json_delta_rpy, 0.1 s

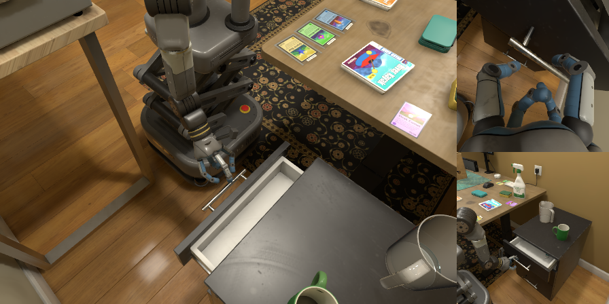R 274 384 24, 12 70 -71, 99 -17 0, 39, tips 0 -34 123, 46 0 123, 0 18 123, 17 0 79. Camera 558 659 769, -40 -36 -84, -69 73 2

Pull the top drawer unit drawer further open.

{"arm": {"position": {"x": -0.6, "y": 4.9, "z": -6.1}}}
